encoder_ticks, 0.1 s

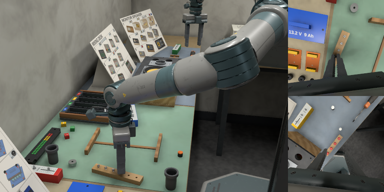R joints 111 72 -119 129 -91 79 105, 446 -382 963, 0 0 -100, -76 -65 0, 67. L joints 88 84 -115 100 85 -64 -134, 446 606 815, 0 0 -100, 48 -88 0, 7. Torso joints 726. Base. Camera 97 1354 1451, 31 -85 -42, -94 -35 1
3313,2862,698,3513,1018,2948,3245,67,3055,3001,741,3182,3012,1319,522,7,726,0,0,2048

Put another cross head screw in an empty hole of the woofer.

3313,2863,698,3514,1018,2948,3245,67,3091,3026,778,3212,3020,1245,527,0,726,0,0,2048
